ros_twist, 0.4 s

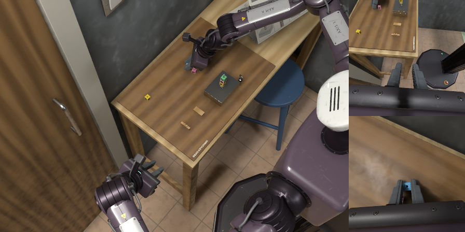R 623 -148 25, 40 24 -88, 52 -85 0, 16. L 413 268 171, 0 -71 -70, -100 1 0, 22. Base. Camera 110 508 1361, 28 -31 -91, -77 -64 -2

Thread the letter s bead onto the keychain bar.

right_twist: {linear: {x: -0.024, y: -0.001, z: 0.070}, angular: {x: 0.02, y: 0.01, z: -0.06}}
right_gripper: {position: 0.012}
left_twist: {linear: {x: 0.000, y: 0.000, z: 0.000}, angular: {x: 0.00, y: 0.00, z: 0.00}}
left_gripper: {position: 0.022}
cmd_vel: {linear: {x: 0.000, y: 0.000}, angular: {z: 0.000}}
